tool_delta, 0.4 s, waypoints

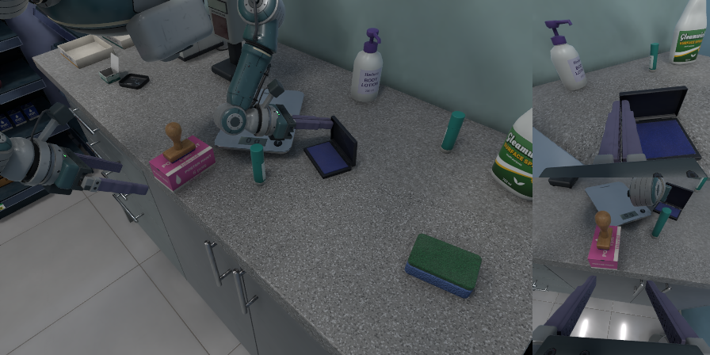R -285 455 486, 48 72 50, 72 0 -69, 80. L 105 504 690, 90 32 29, 31 0 -95, 2. Camera 569, -4 69 72, 100 6 0

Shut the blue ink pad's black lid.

R500500500500499500500 L500500500500501500543
